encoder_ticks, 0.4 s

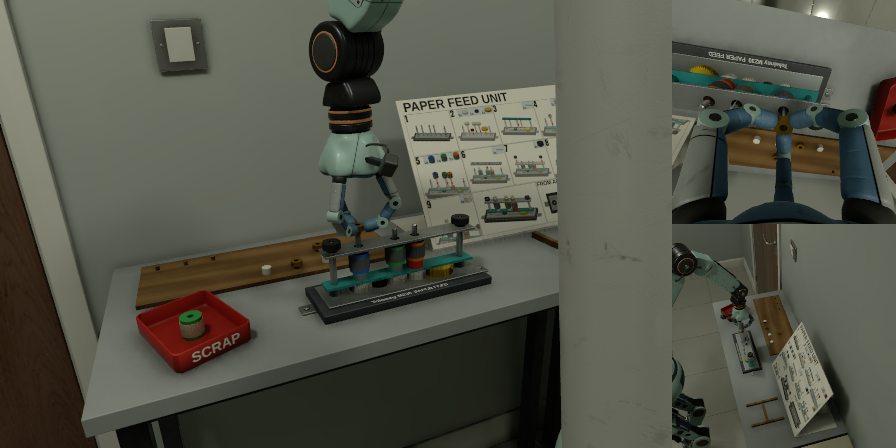R joints -17 22 115 -5 35 -47, 403 125 111, 0 -1 -100, 38 92 0, 16, tips 0 -16 132, 13 7 131, -14 8 132. Torso joints 271. Base. Camera -199 371 357, 89 -31 -34, -36 -93 -7
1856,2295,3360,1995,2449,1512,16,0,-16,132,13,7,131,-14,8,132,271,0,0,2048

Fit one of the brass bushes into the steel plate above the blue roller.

1857,2300,3361,1995,2443,1513,1,0,-13,130,8,4,128,-8,5,129,271,0,0,2048
